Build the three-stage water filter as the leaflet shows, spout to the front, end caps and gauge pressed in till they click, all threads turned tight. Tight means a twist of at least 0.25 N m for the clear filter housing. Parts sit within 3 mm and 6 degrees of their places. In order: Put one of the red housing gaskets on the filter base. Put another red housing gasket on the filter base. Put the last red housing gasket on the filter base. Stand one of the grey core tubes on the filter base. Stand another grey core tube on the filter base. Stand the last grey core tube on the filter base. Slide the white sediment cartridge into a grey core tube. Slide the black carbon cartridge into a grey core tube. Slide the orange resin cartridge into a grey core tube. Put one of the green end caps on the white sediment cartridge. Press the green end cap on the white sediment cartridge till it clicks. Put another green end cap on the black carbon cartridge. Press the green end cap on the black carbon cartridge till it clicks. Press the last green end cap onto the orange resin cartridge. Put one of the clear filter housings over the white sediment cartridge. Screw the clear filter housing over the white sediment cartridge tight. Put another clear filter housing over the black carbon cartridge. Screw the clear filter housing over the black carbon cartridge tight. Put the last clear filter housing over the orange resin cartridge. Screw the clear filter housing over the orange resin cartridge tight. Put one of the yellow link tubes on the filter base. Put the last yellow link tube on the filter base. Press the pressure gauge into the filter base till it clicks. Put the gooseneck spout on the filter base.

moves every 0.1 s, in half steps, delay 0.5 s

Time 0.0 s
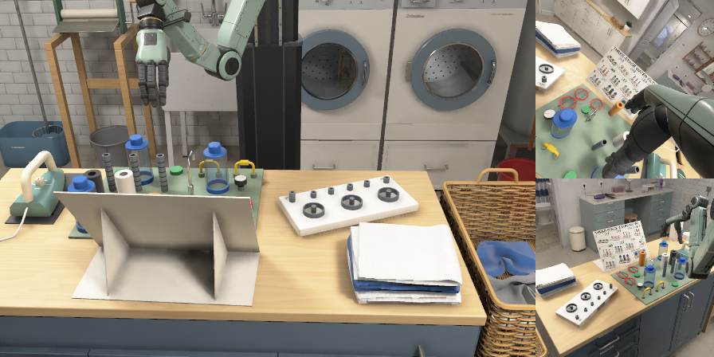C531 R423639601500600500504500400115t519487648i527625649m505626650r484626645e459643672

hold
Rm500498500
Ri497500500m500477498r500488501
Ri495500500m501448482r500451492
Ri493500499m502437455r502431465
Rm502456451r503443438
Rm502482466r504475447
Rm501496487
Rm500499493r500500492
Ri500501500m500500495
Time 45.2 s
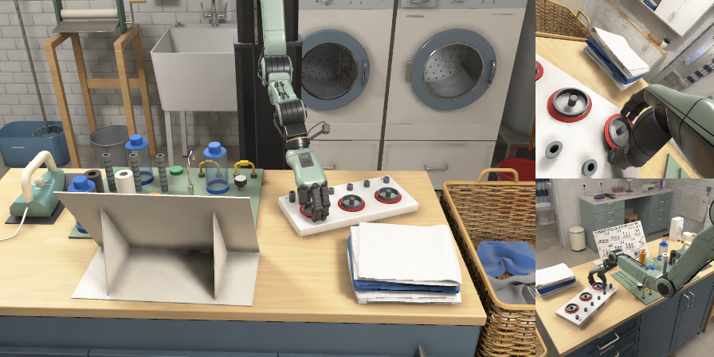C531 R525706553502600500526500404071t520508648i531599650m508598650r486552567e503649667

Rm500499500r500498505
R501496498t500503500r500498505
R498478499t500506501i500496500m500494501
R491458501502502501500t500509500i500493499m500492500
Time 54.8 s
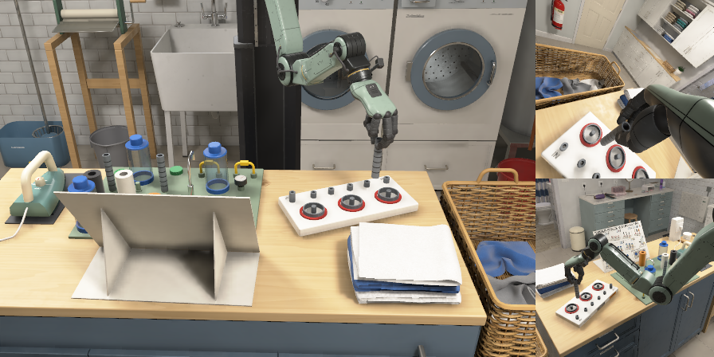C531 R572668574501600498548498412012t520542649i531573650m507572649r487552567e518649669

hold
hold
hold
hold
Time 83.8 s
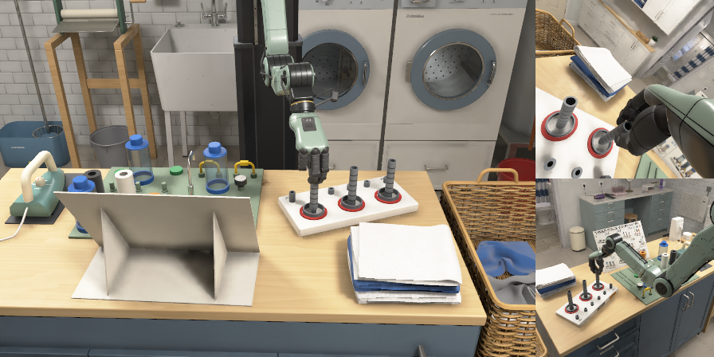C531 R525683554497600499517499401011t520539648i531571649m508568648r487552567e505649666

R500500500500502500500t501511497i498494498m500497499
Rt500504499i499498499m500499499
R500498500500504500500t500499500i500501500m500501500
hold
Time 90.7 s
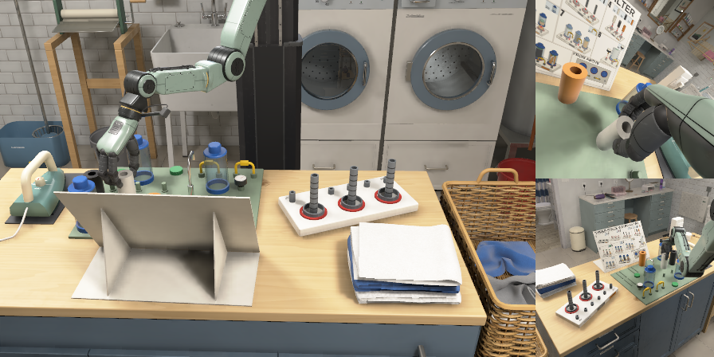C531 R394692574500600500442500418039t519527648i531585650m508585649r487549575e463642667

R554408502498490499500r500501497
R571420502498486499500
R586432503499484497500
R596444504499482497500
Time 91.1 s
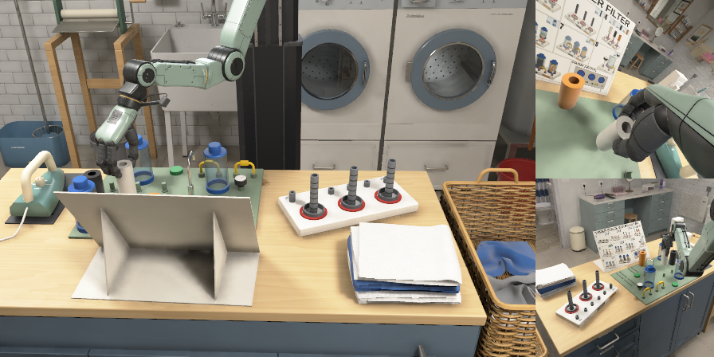C531 R395681574500600499443500418039t519527648i531584650m508584649r487550572e463642666

R601454504497480497500
R605462503497480497500
R607468504497480497500
R609474504499480497500
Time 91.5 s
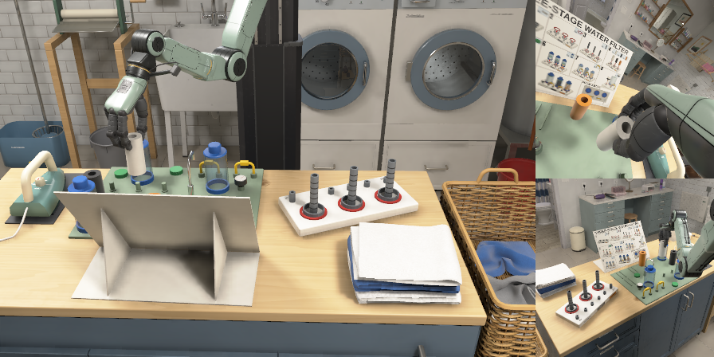C531 R406661575499600497449497414039t519526649i531584650m508584649r487551568e465643666

R609478504499480497500t503518496r500501499
R611482503497478497500
R611486503496478499500
R611490503496478499500
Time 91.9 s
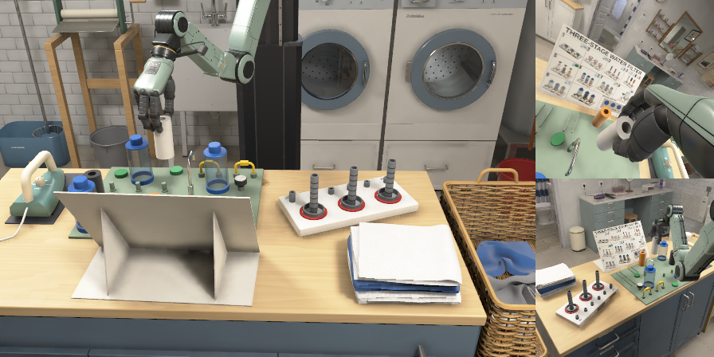C531 R428650575500600494462495408039t519526649i531584650m508584649r487551568e472645667

R611492503497480497500
R611494503499480497500
R611496503499478497500
R612498501497478497500
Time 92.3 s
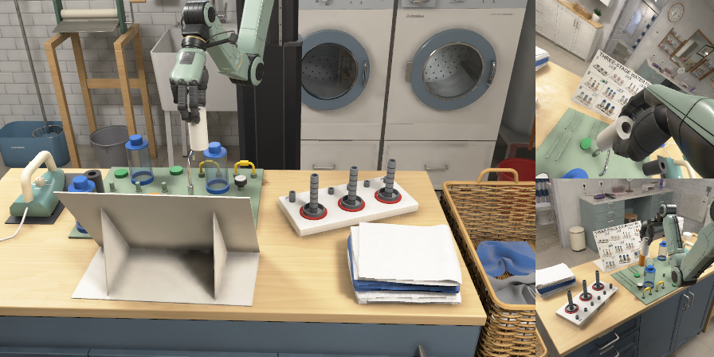C531 R451644576502600492476492403039t519526648i531584650m508584649r487552567e480648668

R610500500496480499500
R610500500496480499500
R610502500496480499500
R608504500496480499500
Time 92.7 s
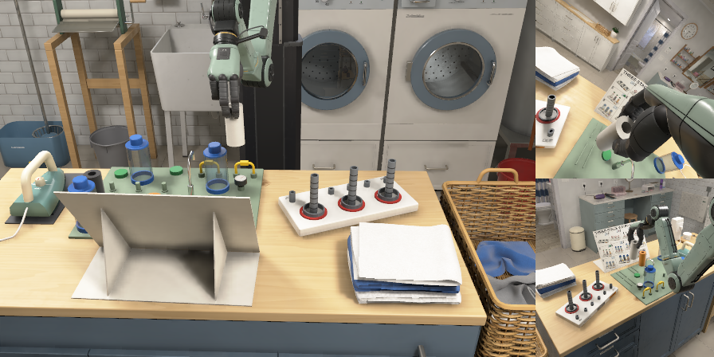C531 R476642577503599490491490401039t519527648i531584650m508584649r487552567e488651670

R608504500498478499500
R608506500498478499500
R608508500496480499500
R610508500496480499500
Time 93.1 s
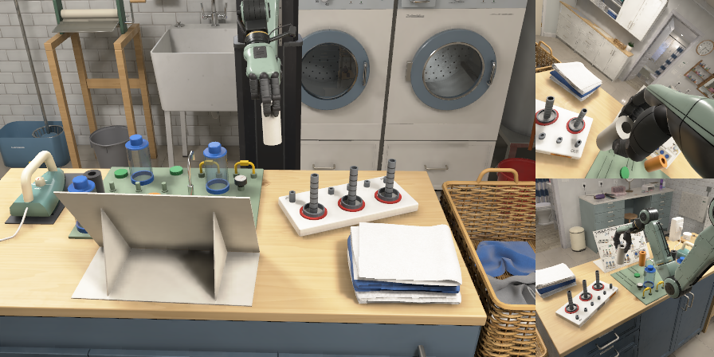C531 R500642577505599488507488401039t519527648i531584650m508584649r487552567e496652672

R610508500496480499500
R609508498496480499500
R607510497496480499500
R607514497496480499500
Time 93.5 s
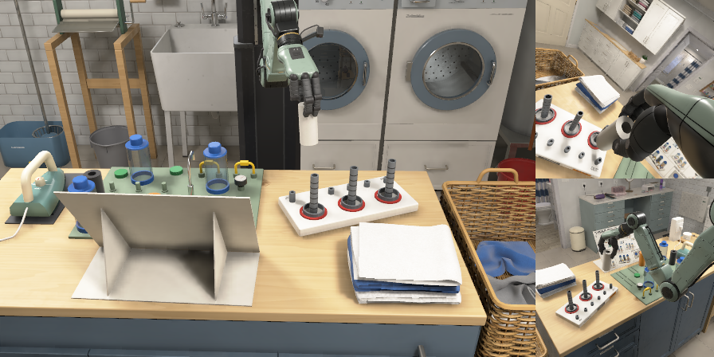C531 R524643577506599487522486404039t519527648i531584650m508584649r487552567e503652672

R606518499496480501500
R593524501496482501500
R574530501498486499500
R540532499498492499500
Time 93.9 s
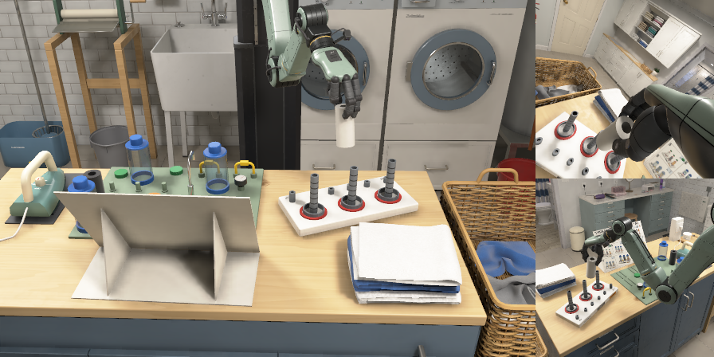C531 R549645576508599486537484408039t519527648i531584650m508584649r487552567e510651672

R513530498
R500520500
hold
hold
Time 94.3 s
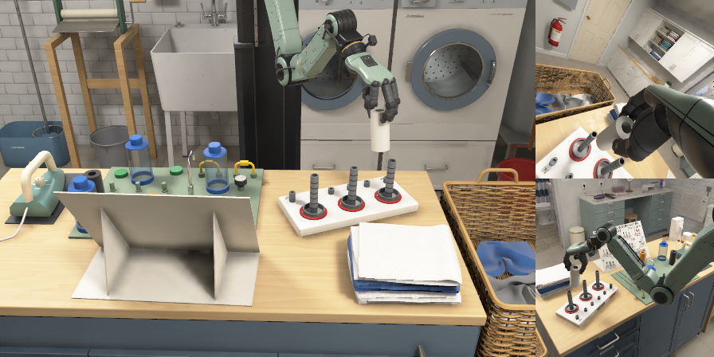C531 R572649576509598485550482415039t519527648i531584650m508584649r487552567e518649671

hold
hold
hold
hold
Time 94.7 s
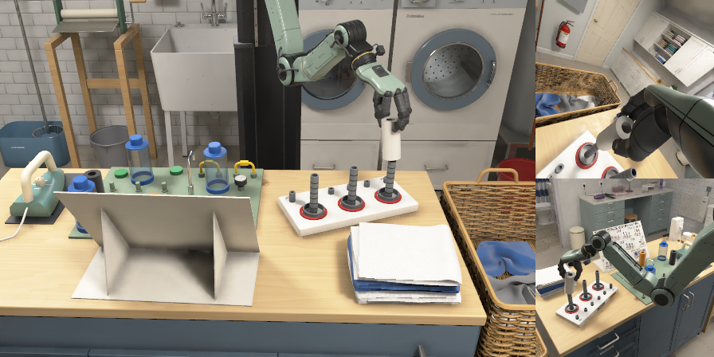C531 R577656576509598484553482417039t519527648i531584650m508584649r487552567e518650672

hold
hold
R498504499499500497500
R496506499499500496500
R496508499
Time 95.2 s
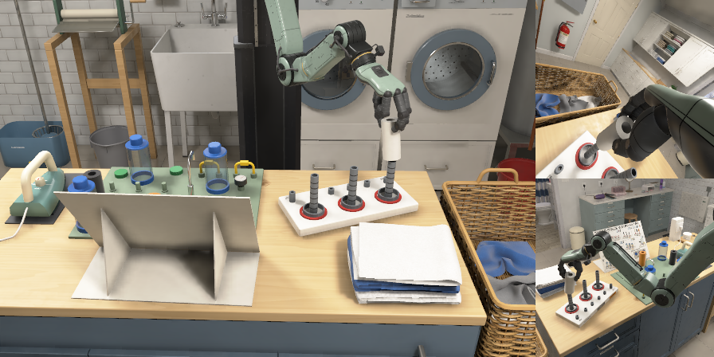C531 R577655576509598484553481417039t519527648i531584650m508584649r487552567e518650673

R498508499
R501506498
R504502495
R505502493503500503500
R505502491509500505500
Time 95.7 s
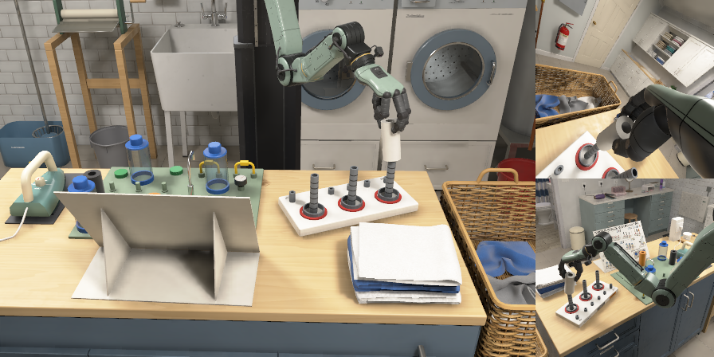C531 R577656576511598484552480417039t519527648i531584650m508584649r487552567e517651673

R510502484516500510500
R511502481519500513500
R509502486512500508500
hold
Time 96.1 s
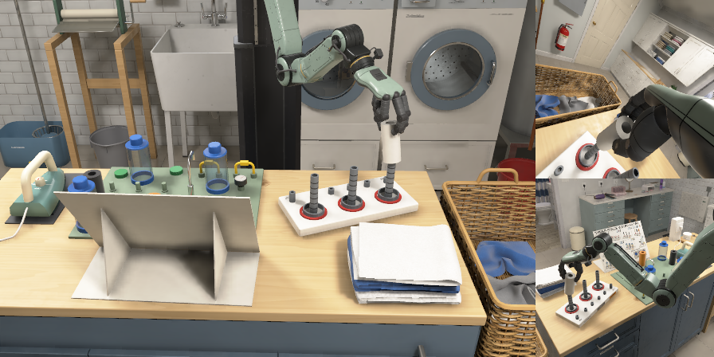C531 R577657575511598484552480417039t519527648i531584650m508584649r487552567e517651673

R499498502
R499496502500500500500
hold
hold
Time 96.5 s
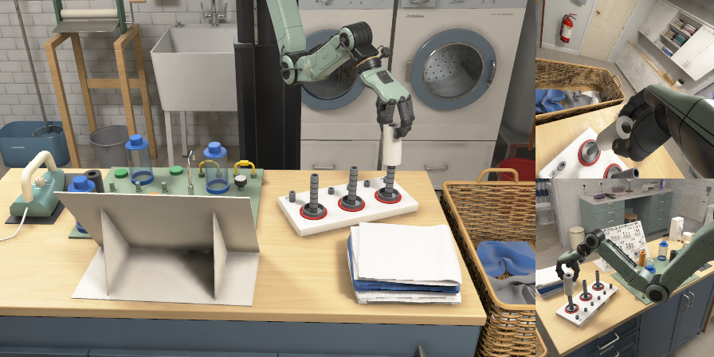C531 R579658573505600494553493416039t519527648i531584650m508584649r487552567e522646665

hold
hold
hold
hold
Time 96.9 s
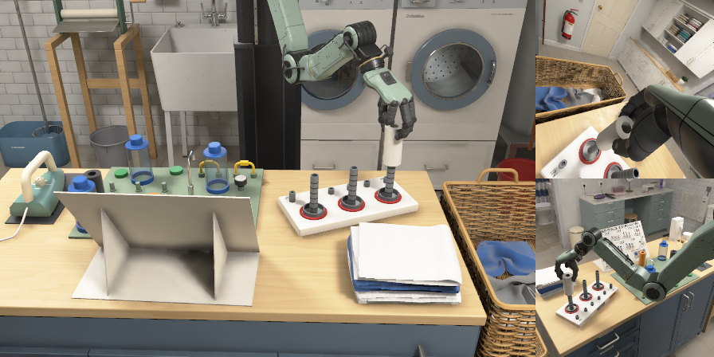C531 R579658572503600496553495415039t519527648i531584650m508584649r487552567e523645664

R501508496504500501500
R505518493507500505500
R505530493507500505500
R503540497
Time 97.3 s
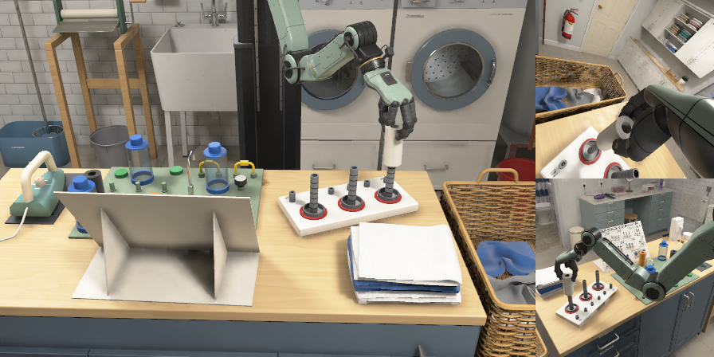C531 R579658572503600496553495415039t519527648i531584650m508584649r487552567e523645664

R500552500
R497558501
R497562501
R500562500
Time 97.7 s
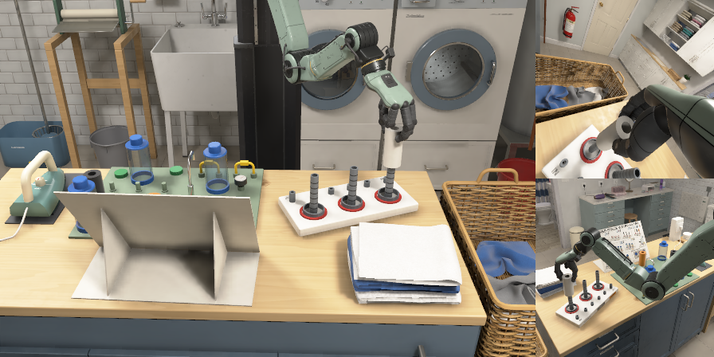C531 R579660572502600499553498415039t519527648i531584650m508584649r487552567e523644663

R500556500
R500546500
R500532500
R499522502
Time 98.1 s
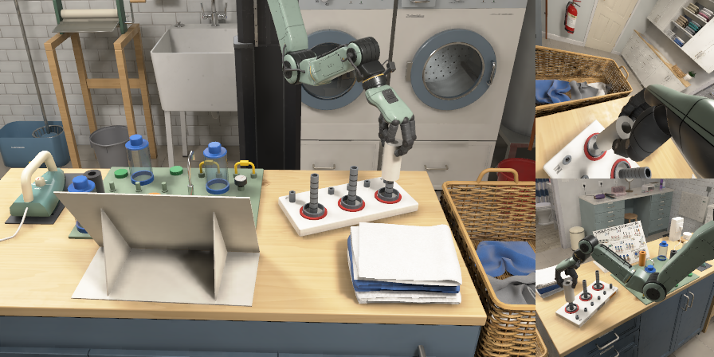C531 R580671571501600501553500415039t519527648i531584650m508584649r487552567e522646665

R499510502
hold
hold
Rt501509499i499494499m500497499
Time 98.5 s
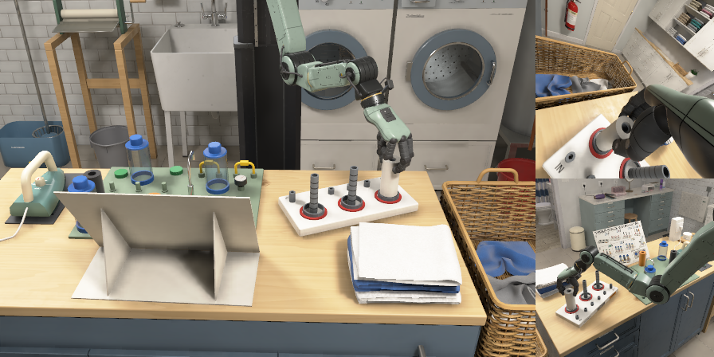C531 R580685571501600501553500415039t519527648i531584650m508584649r487552567e520648668

R500500500500502500500t501500500i500499500m500499500
R500500500500504500500t500499500i500501500m500501500
R500500500500504500500
R500500500500504500500t500500499i500501500m500501500
R500500500500504500500t500499500i500501500m500501500
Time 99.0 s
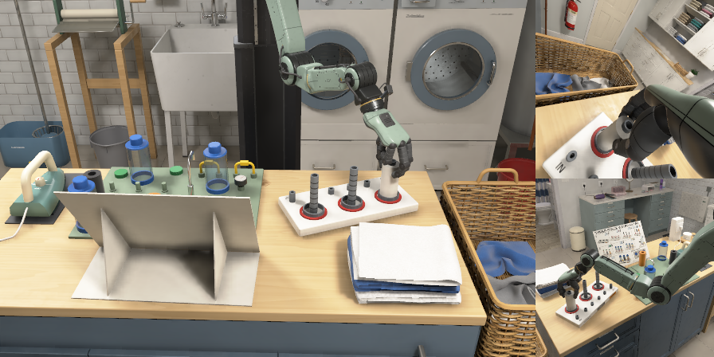C531 R580686571501600500553500415039t519527648i531584650m508584649r487552567e520648669

Rt500496500i500505500m500505500r500500501
Rt500492500i500509500m500509500r500498506
Rt500492500i500509500m500509500
Rt500495500r500499506
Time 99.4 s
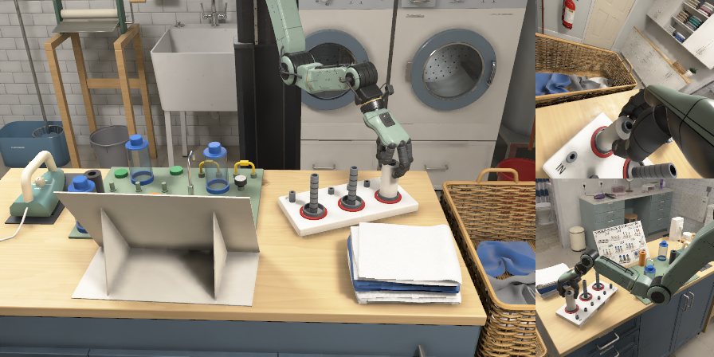C531 R580686571501600500551500414042t519524649i531586650m508586650r487552567e520648669

Rr500499506
R500494500r500499506
R500474500t500497500i499504499m500504500r500499504
R496456501t500495500i499505499m500505500
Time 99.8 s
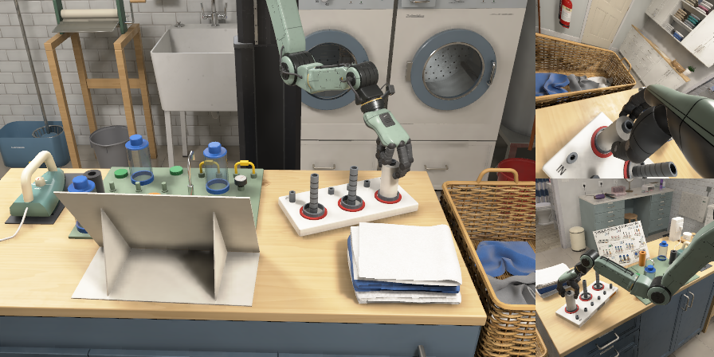C531 R580686571501600500550500413052t519520648i531591650m508591650r487551569e521648669

R479450499500504500500i500504500
R456456499502508501500
R426466499502512501500
R401476499500516500500
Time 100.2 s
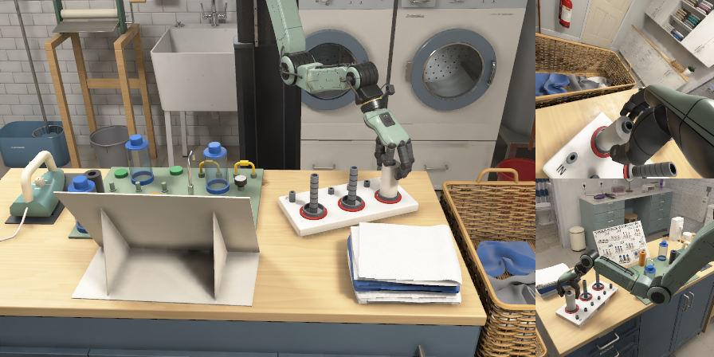C531 R580686571501600500550500413062t519515648i531596650m508596650r487549578e521648669

R392484500500518500500
R390488500501518503500
R390492500501518503500
R392494500502518501500
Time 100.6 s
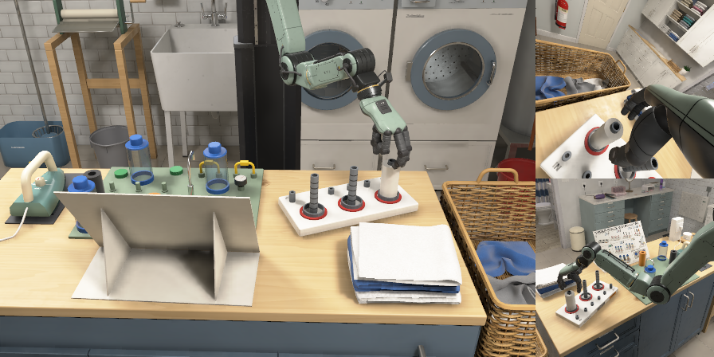C531 R575676571501600500547500412071t519511648i531602650m508601650r487549579e520648668

R392492500502520501500
R389494501501520503500
R389494501501520503500
R391494504501520503500
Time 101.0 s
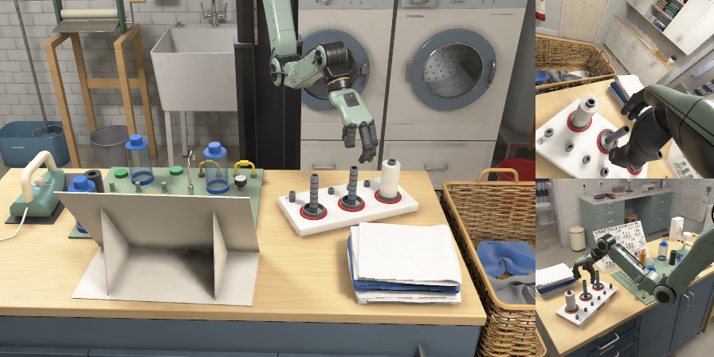C531 R552672571501600500536499407072t519511648i531602650m508601650r487549579e512651672

R391494504501520503500
R391496502501520503500
R391496502499520502500
R391496504499520502500
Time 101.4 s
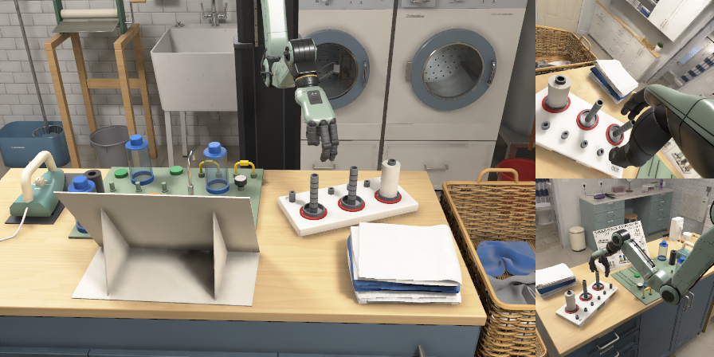C531 R528670571501600500522500402072t519511648i531602650m508601650r487549579e504653675

R391496504502520501500
R391498502502520501500
R391500502501518503500
R391500504499518502500
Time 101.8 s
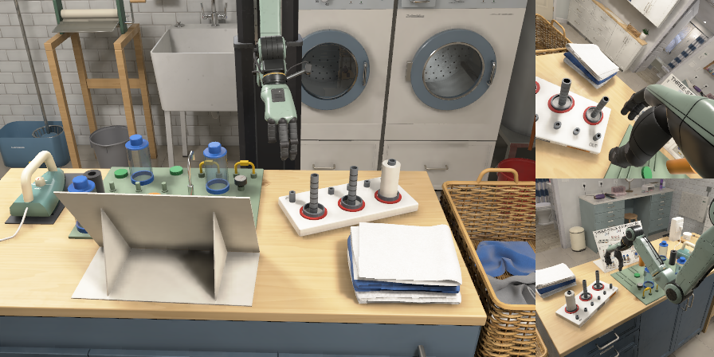C531 R504669572501600500507500400072t519511648i531602650m508601650r487549579e498654677

R391500504499520502500
R391500504499520502500
R391500502501520503500
R391502502501520503500
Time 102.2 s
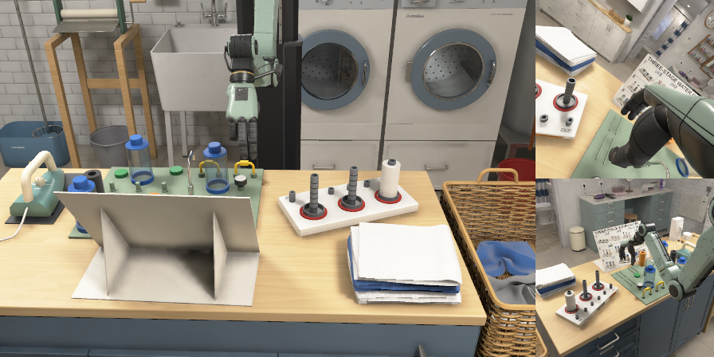C531 R480668573502600501492501400072t519511648i531602650m508601650r487549579e492653676

R391502502499520502500
R392504505499520502500
R392504505499520502500
R391506502499520502500
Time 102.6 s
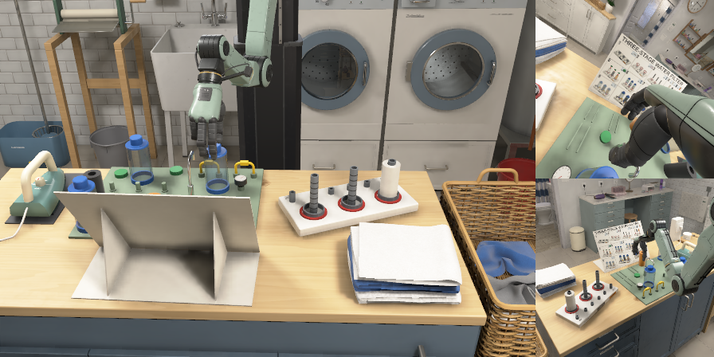C531 R456668574502600500477501403072t519511648i531602650m508601650r487549579e485652675

R392506500499518502500
R392506500499518504500
R392508500499520504500
R392510500499520502500
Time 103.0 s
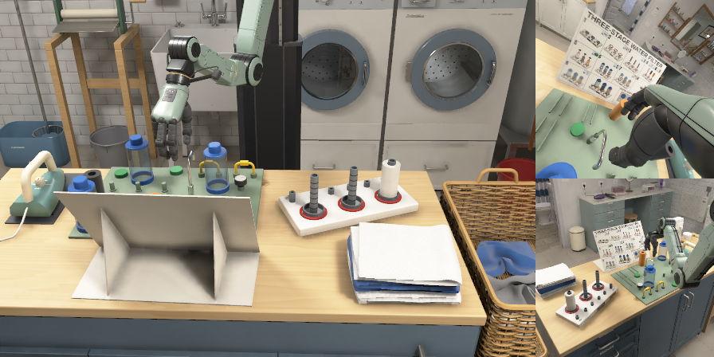C531 R432669575501600501463501407072t519511648i531602650m508601650r487549579e476649671

R392512500499518502500
R394518499499518502500
R401526497499518504500
R417532496499516504500
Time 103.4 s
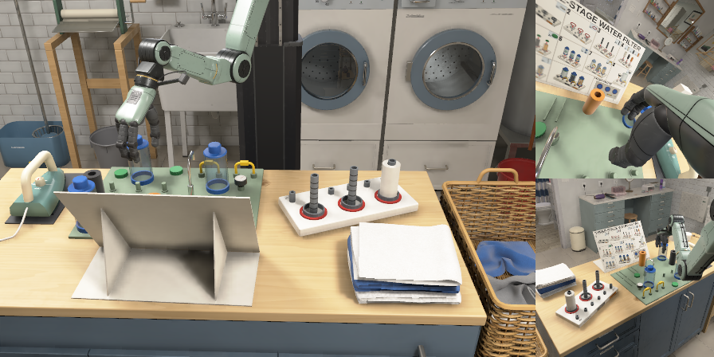C531 R407670575501600500450501413072t519511648i531602650m508601650r487549579e466644667

R449540499
R483538500
R500522500
R503506499499502502500
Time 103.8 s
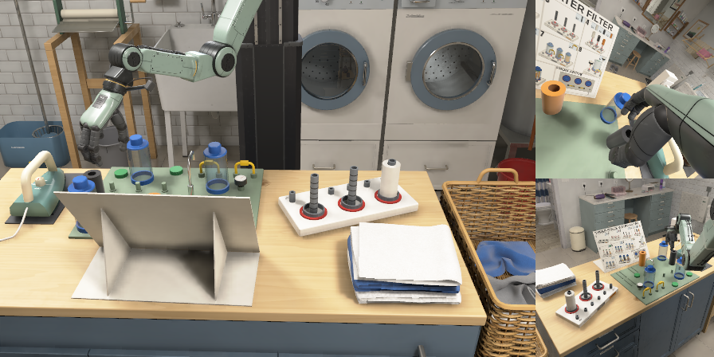C531 R383673576502600501438501421072t519511648i531602650m508601650r487549579e455636663

hold
hold
hold
R502512501t500502500
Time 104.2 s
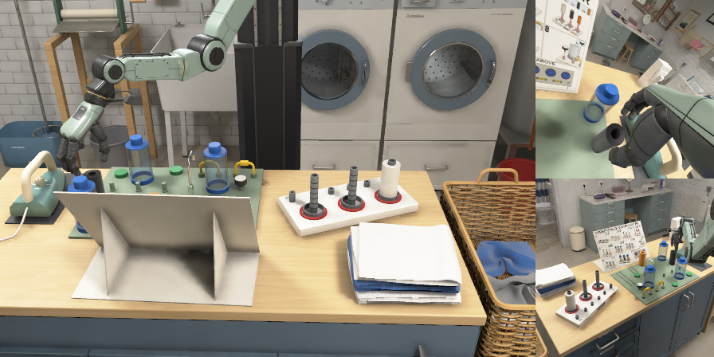C531 R371681575501600500433501426072t519511648i531602650m508601650r487549579e449631661

R504524501t500506500i500496500m500496500
R503528499t500506500i500495500m500495500
R501528498t500505500i500495500m500495500
R500528500t500504500i500495500m500495500
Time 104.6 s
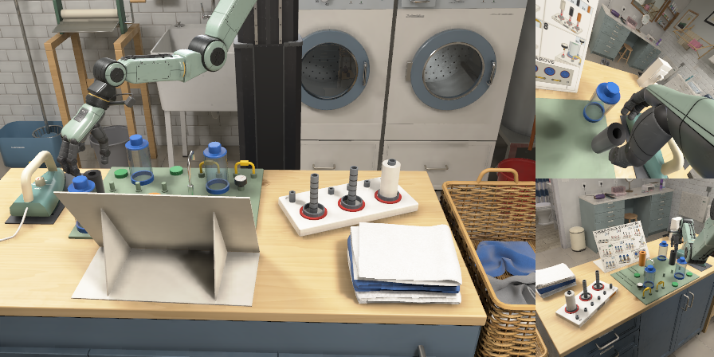C531 R371682575500600500432500427072t519511648i531602650m508601650r487549579e449632661

R499524502t500504500i500495500m500495500
R500512500t500504500i500495500m500495500
Rt500503500i500495500m500495500
Rt500503500i500495500m500495500
